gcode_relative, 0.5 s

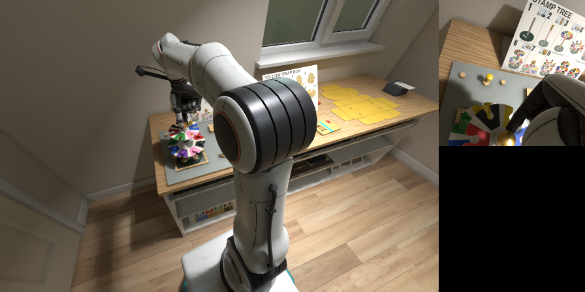R 602 6 236, -25 18 -95, 79 -53 -31, 12, tips 21 43 176, 22 89 178, 9 64 89, -15 60 80, -31 60 73. Camera 13 121 688, 62 -31 -72, -44 -90 0

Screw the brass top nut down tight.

G91 G1 X-2.4 Y-1.5 Z0.0 A0.2 B-0.1 C-57.2 S0.0
